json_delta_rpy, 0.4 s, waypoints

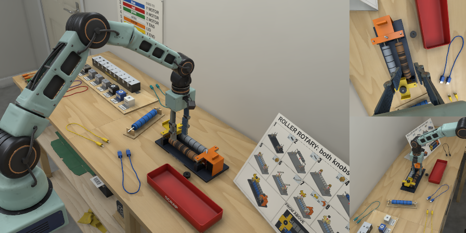R 609 36 122, 0 -1 -100, -100 -3 0, 44. Base. Camera -72 -739 888, 54 63 -56, 77 -64 2

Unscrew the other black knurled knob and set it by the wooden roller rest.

{"arm": {"position": {"x": 26.7, "y": 57.1, "z": 23.3}, "rotation": {"roll": 0.2, "pitch": -0.5, "yaw": -41.1}}, "base": {"forward": -0.2, "left": 0.0, "turn_left": 0.0}}
